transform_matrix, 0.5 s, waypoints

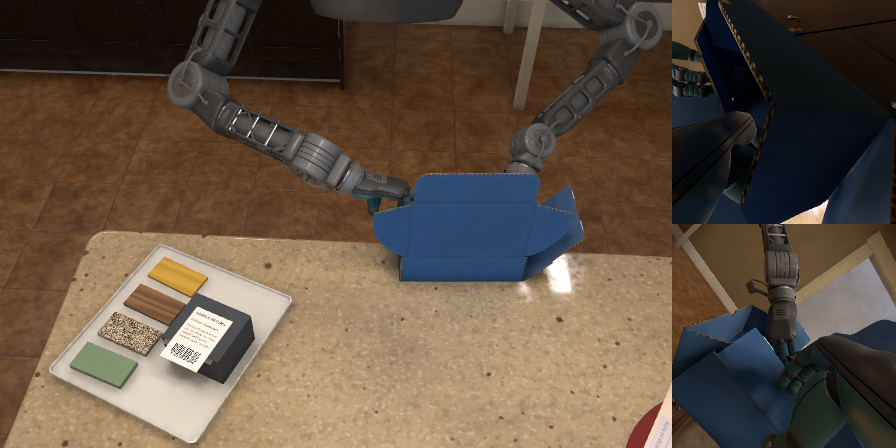R 482 56 95, 29 35 -89, -17 93 31, 52, tips 15 13 124, 24 78 124, 7 81 126, -10 40 66. L 492 267 50, 83 30 -47, -28 95 11, 0, tips 14 -40 123, 22 -54 125, 6 -50 125, -10 -43 56. Base. Camera 1453 26 1150, -67 -7 -74, -8 100 -2
right matrix: -0.940 -0.174 0.294 0.482 -0.063 0.933 0.353 0.056 -0.336 0.314 -0.888 0.095; gripper: 0.052; thumb: 0.015 0.013 0.124; index: 0.024 0.078 0.124; middle: 0.007 0.081 0.126; ring: -0.010 0.040 0.066
left matrix: -0.479 -0.282 0.831 0.492 -0.040 0.953 0.300 0.267 -0.877 0.111 -0.468 0.050; gripper: 0.000; thumb: 0.014 -0.040 0.123; index: 0.022 -0.054 0.125; middle: 0.006 -0.050 0.125; ring: -0.010 -0.043 0.056
base: 0.000 0.000 0.000

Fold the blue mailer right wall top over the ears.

right matrix: -0.868 -0.083 0.490 0.489 -0.058 0.996 0.067 0.062 -0.494 0.029 -0.869 0.060; gripper: 0.053; index: 0.024 0.082 0.126; ring: -0.010 0.041 0.066
left matrix: -0.487 -0.279 0.827 0.490 -0.038 0.953 0.299 0.267 -0.872 0.114 -0.475 0.046; thumb: 0.018 -0.077 0.102; index: 0.019 -0.035 0.115; middle: 0.004 -0.030 0.111
base: 0.000 0.000 0.001
